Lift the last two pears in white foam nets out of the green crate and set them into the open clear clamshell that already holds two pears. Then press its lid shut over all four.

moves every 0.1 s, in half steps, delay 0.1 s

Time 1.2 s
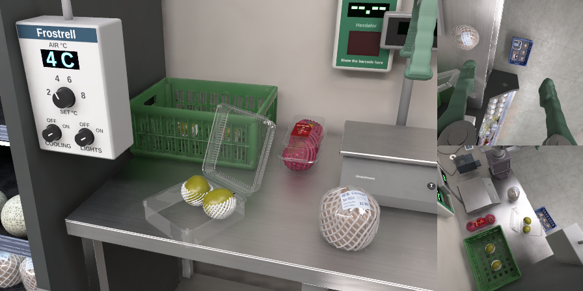C525 R564540391500600500469500405100

hold
R497506528501490502500
R492518572502476506500
R488526601504468507500
R487530607506464508500
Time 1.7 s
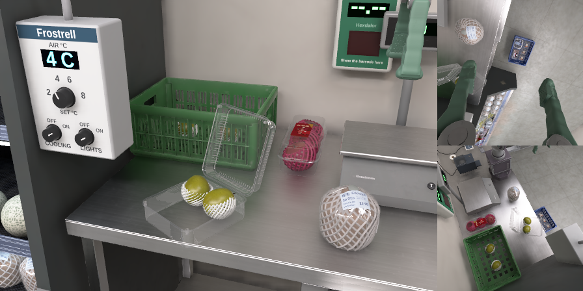C525 R562542401498600500480500402100

R482536603508464506500
R473542598508466506500
R466546593509468505500
R461550590511470504500
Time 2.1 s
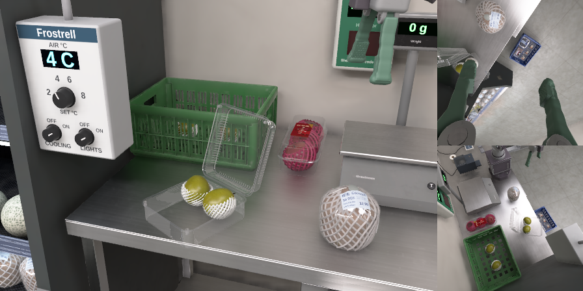C525 R557551423492600503506504400100

R462554592513470503500
R466554593513470503500
R473552596513470503500
R480552598511470501500
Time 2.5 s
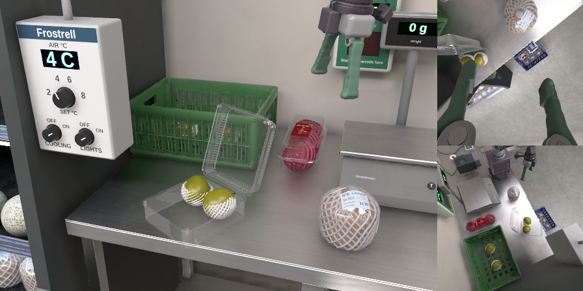C525 R550562443489599509528512405100

R488554598511470501500
R494554599513470500500
R500554597514470498500
R508554597513468497500
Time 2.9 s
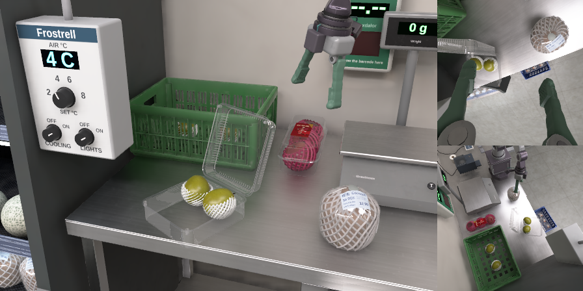C525 R547574464486598514549519415100

R515554597512468495500
R521554594512470495500
R524556594512470495500
R524554594513470494500
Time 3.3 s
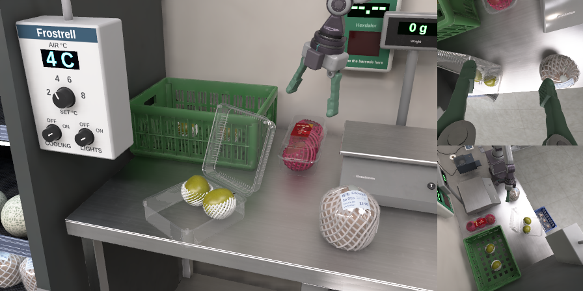C525 R550585484485597518568523430100

R521554594513472494500
R515554597512472495500
R511554598511474494500
R507554596511476494500
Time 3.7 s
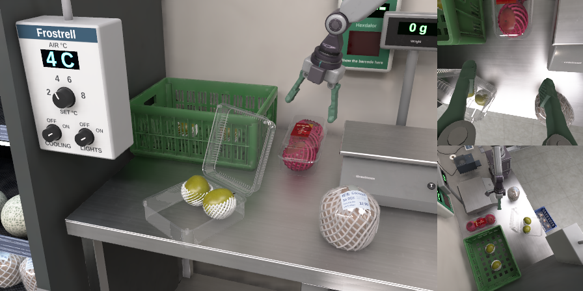C525 R554597505485596523582525448100

R508554594511478494500
R513556593509478492500
R519560591509480492500
R525562589511480494500
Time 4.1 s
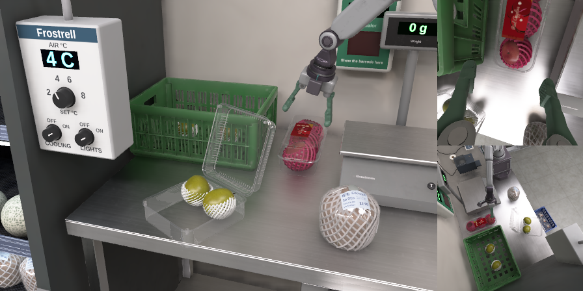C525 R557609525486595526591523465100

R520546564507486496500
R509520529503494497500
hold
hold
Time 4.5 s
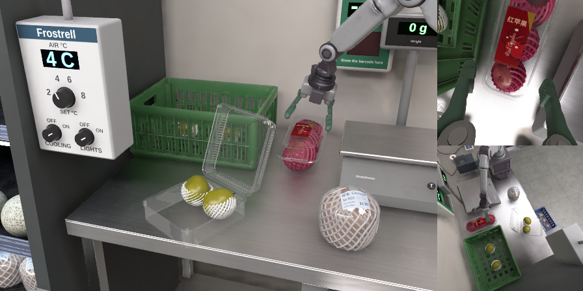C525 R560617536486595529594522473100

hold
hold
R496522498
R493544495
R492552494
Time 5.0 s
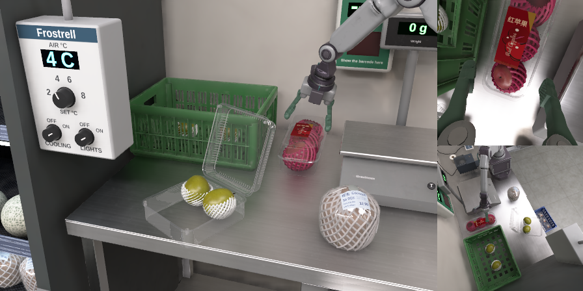C525 R560619536486595529594522473100

R491546495
R480528501
R472512507499502498500
R477508506496502485500
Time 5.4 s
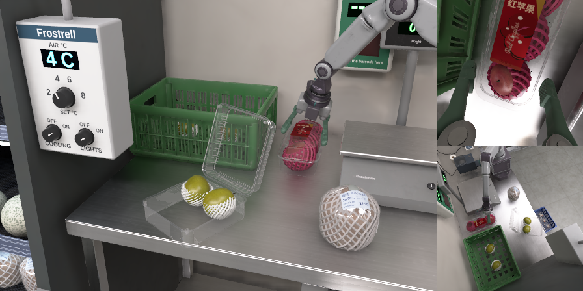C525 R557628535486595529594522473100

R484512506494502474500
R491516502493502472500
R496514501493502480500
R500512500495502488490
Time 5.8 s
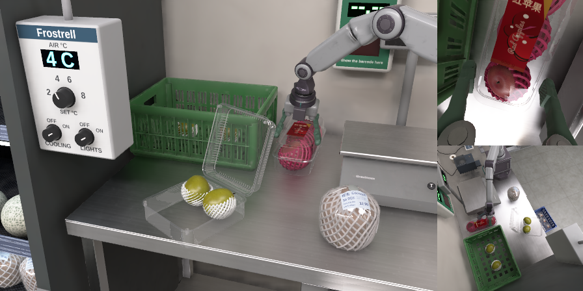C525 R553630536502597525595506471100

R503512500498500494490
R504510499499500496490
R504510499497500497490
R506510498497500497490
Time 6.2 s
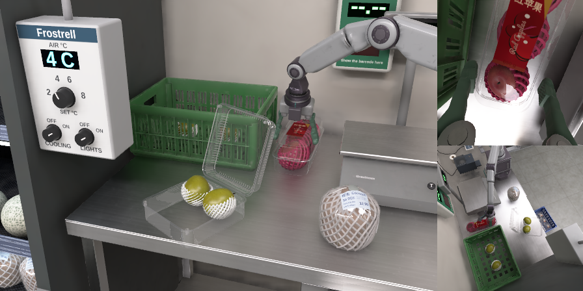C525 R552630537506597524595501470096

R506510498499500496490
R509510498499500496490
R509510498499500496490
hold
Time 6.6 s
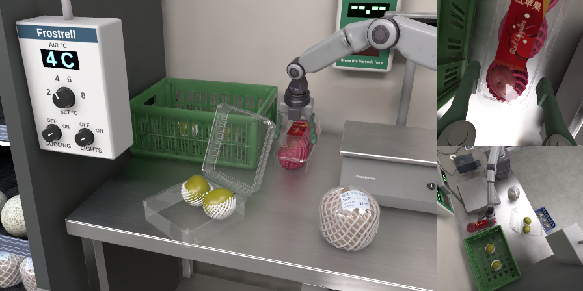C525 R552630537506597524596502470089

R508510494
R504510476497498497500
R500510453497494497500
R494510437497492497500
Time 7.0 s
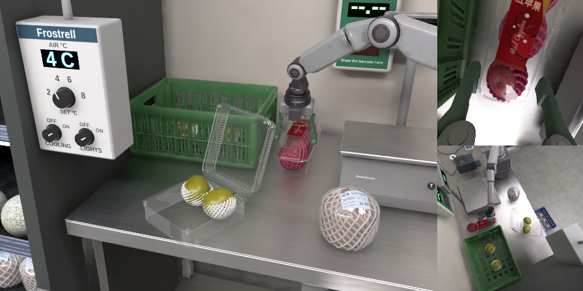C525 R552630536506597524596502471089

R492508431499492498500
R494504424499494498500
R494504421497496500500
R494502421497496500500
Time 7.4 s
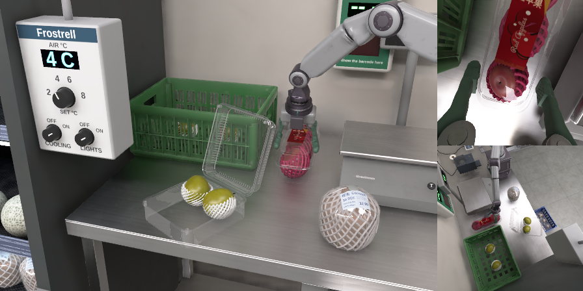C525 R551631522505597525597501476090

R494500421499496498500
R493500423
R490500425499498498500
R486498423499500498500
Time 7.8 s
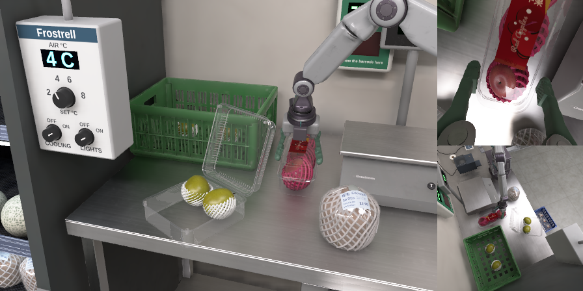C525 R550631506505597524598501479090

R480498423499504498500
R475498427500506500500
R473498427500508500500
R470498426498508501500
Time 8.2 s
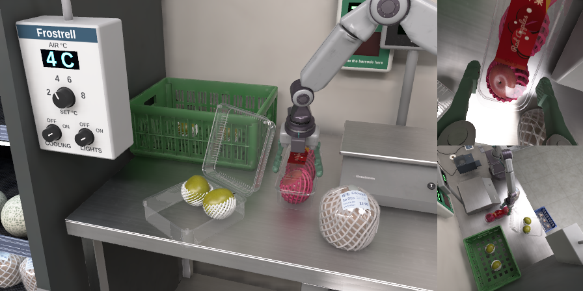C525 R547632490506597524597500476090

R471498428500508500500
R474498428500506500500
R475498430
R478498433
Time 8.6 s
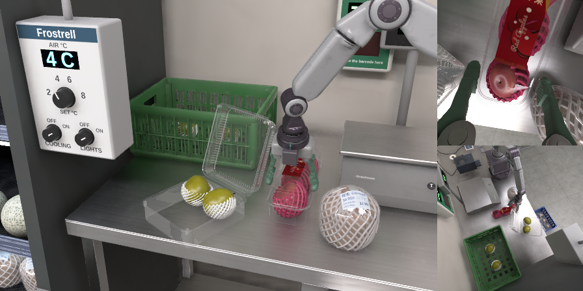C525 R541632474507597523596500471090

R476498434498500501500
R477498435
R478498433
R478498433
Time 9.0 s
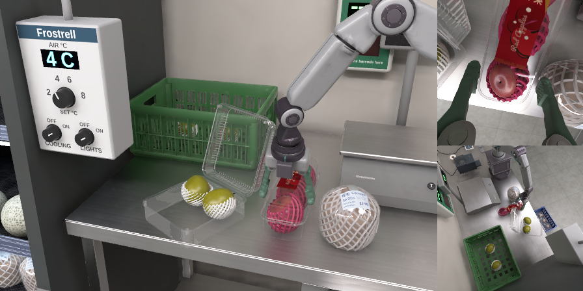C525 R536631459507597523595500470090

R480498439500500500510
R486498462
hold
hold
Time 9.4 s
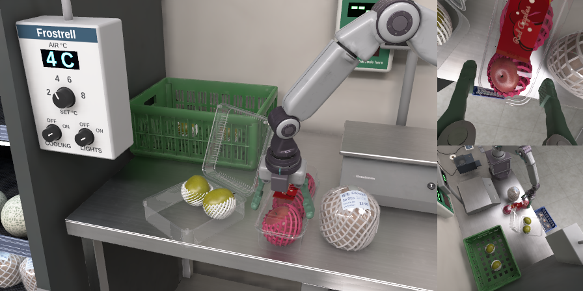C525 R532631447507597524595500470100

hold
hold
R500466503
R497430505
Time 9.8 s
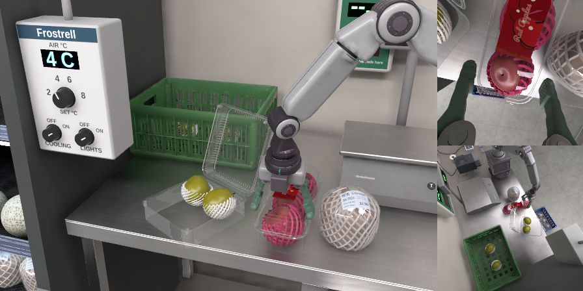C525 R533631447508597523595500470100

R492416522501498502500
R488418541502498506495
R486418561504496507500
R488420573506496508496
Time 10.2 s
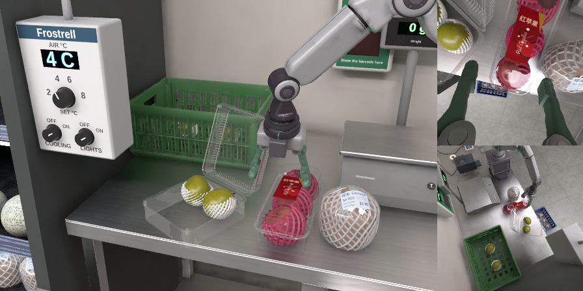C525 R530613453504597524596503472095

R490422576508496506500
R496422576508496506497
R502422577508496506500
R504422577509496505497
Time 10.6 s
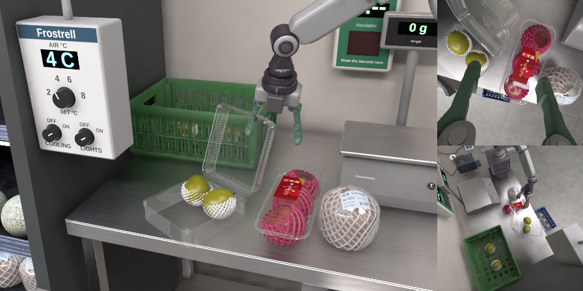C525 R528595470498596529596510475089

R507430583512496505500
R506442591512498505496
R501466601512498505500
R495490606514498504497
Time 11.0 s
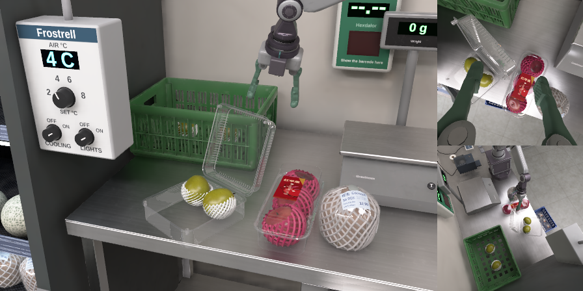C525 R529581489493593536596516478082

R489512606515498503500
R488528604514498504497
R492538603513498503500
R496542602514498501497
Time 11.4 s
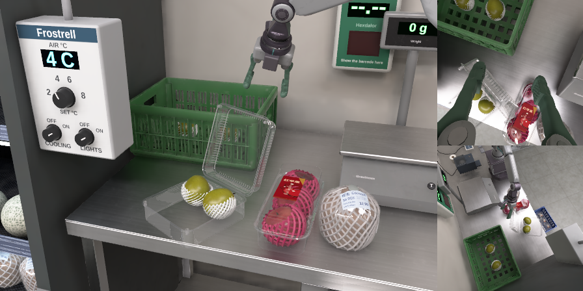C525 R527585511490589544596520482076

R504542601514498501500
R509544599514498501497
R515546599513498500500
R519544591513498500500
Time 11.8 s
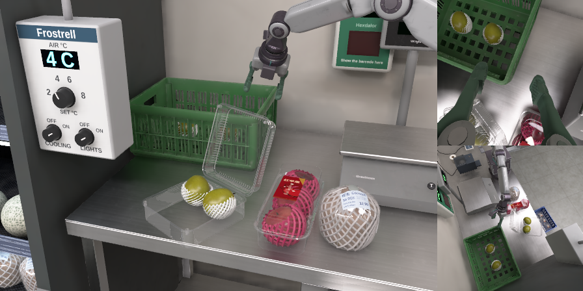C525 R528594533489584552596522485070

R513528557
hold
R498500501503500500500
hold
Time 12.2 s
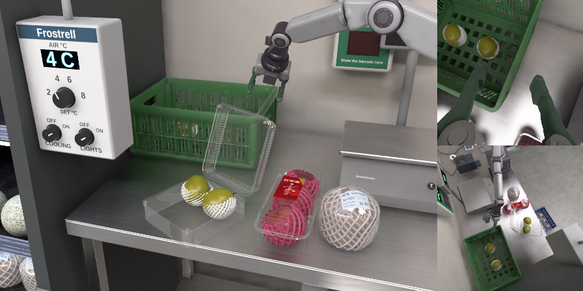C525 R530599543489582556596523486070

hold
hold
hold
R496526511500500500485
R495554525500500500470
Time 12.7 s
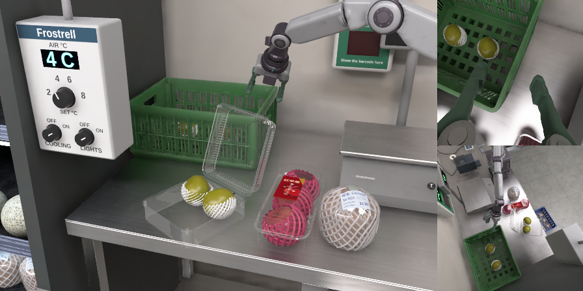C525 R530599544489581557596523487070

R496566529
R496558527
R496536517
hold
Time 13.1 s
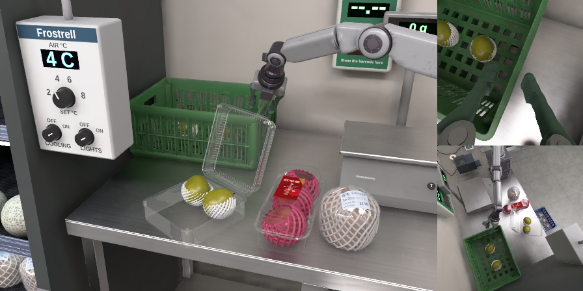C525 R529612549489582557597522487040

hold
R500500500500500500470
hold
hold
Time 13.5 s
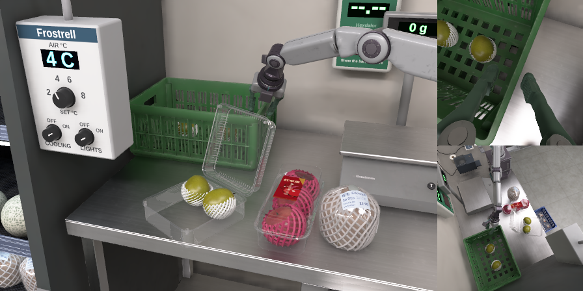C525 R528612550489582557597523487033

R500500500
hold
hold
R500496500500500500500
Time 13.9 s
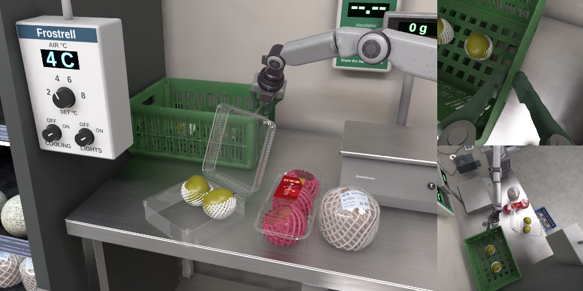C525 R529613550489582557597522486011

R506496495
R515496490
R526496484
R533496477
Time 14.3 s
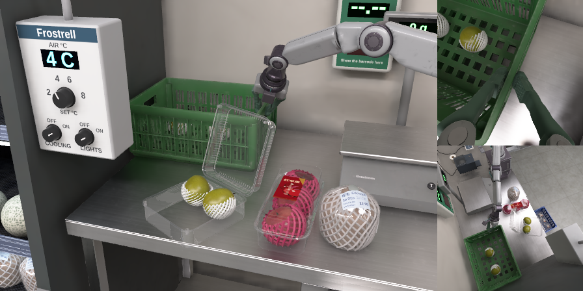C525 R531613548489582557596522486011

R544498469
R553498464
R560498460
R564498458
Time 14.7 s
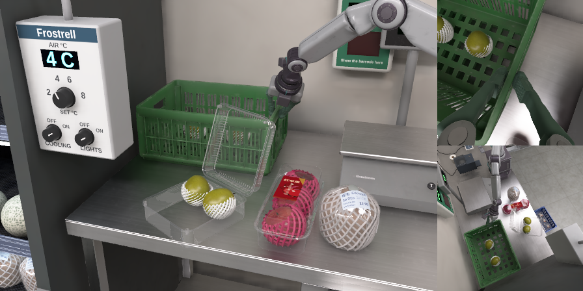C525 R541613542489581557596523486011

R564498455
R564498455
R564500455499498498500
R564500455
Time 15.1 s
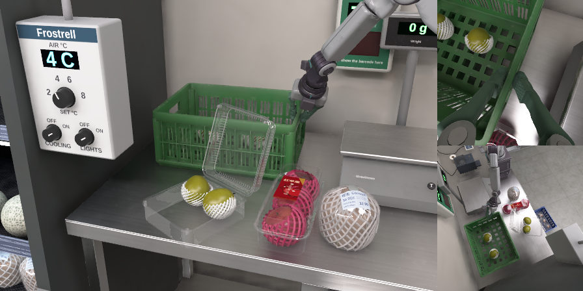C525 R554612533489582557596523487011

R565500456
R564500458500500500500
R557500463
R545500470
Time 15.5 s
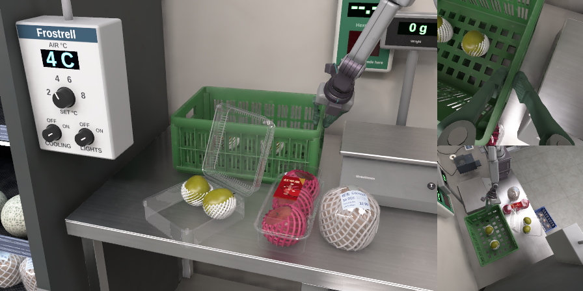C525 R568612523488582557597523488011

R535500476
R526500481
R515500490
R506500498499500498500
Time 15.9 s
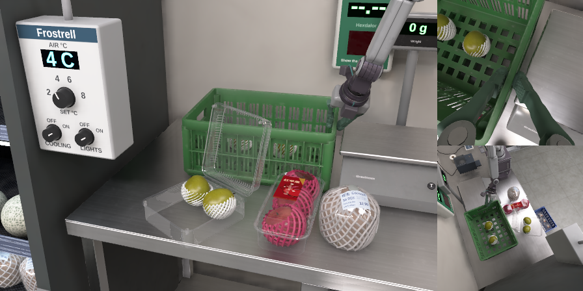C525 R575612519488581557597523487011

hold
hold
hold
hold
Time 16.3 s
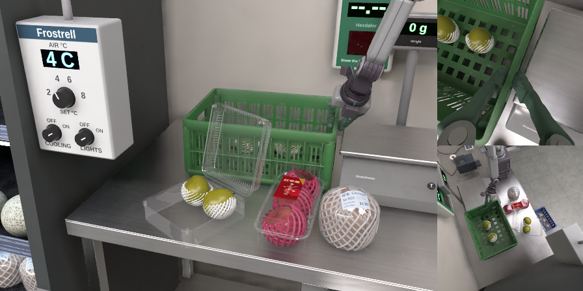C525 R575612519488582556597522487011

hold
hold
hold
hold
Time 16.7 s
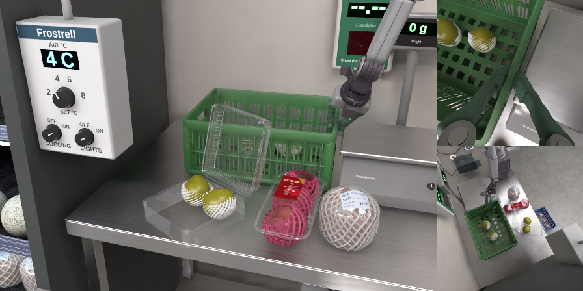C525 R575612519488582556597522487011

hold
hold
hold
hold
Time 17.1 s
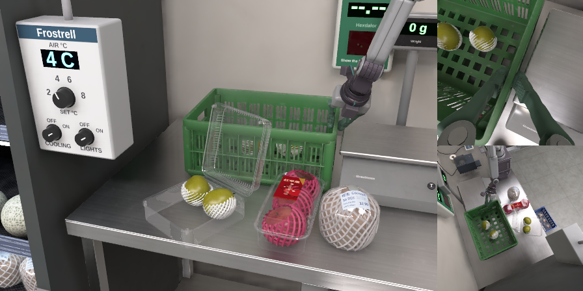C525 R575612519488582556597522487011

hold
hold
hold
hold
